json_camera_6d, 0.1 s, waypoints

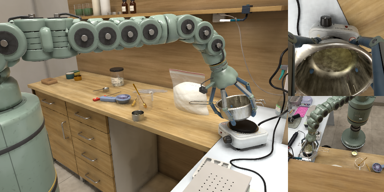R 351 61 851, 46 80 38, 47 -58 66, 104, tips 0 -61 191, 49 -16 192, 31 43 190, -36 49 190, -58 -19 191. Camera 485, -5 -94 -34
{"arm": {"position": [0.351, 0.061, 0.851], "rotation": [-0.751, 0.129, 0.648, 0.471, -0.583, 0.662], "gripper": 0.104, "thumb": [0.000, -0.061, 0.191], "index": [0.049, -0.016, 0.192], "middle": [0.031, 0.043, 0.190], "ring": [-0.036, 0.049, 0.190], "little": [-0.058, -0.019, 0.191]}}

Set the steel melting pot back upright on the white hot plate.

{"arm": {"position": [0.359, 0.079, 0.858], "rotation": [-0.746, 0.135, 0.653, 0.469, -0.590, 0.658], "gripper": 0.088, "thumb": [0.000, -0.042, 0.190], "index": [0.022, -0.007, 0.186], "middle": [0.014, 0.019, 0.186], "ring": [-0.025, 0.035, 0.190], "little": [-0.035, -0.012, 0.189]}}
